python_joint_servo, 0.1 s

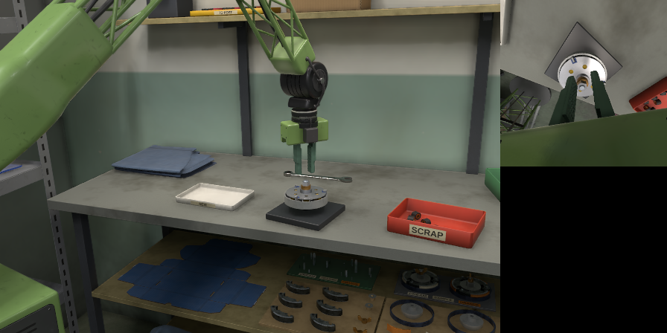R joints 6 48 95 0 37 117, 914 -90 105, 0 0 -100, 83 -56 0, 25. Torso joints 725. Base. Camera -145 -722 511, 76 58 -30, 60 -80 -4
arm.servo_j([0.106, 0.834, 1.656, 0.006, 0.649, 2.050])
arm.gripper.move(0.025)
torso.move(0.725)
base.move(0.000, 0.000, 0.000)

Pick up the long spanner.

arm.servo_j([0.071, 0.879, 1.550, 0.006, 0.710, 1.946])
arm.gripper.move(0.055)
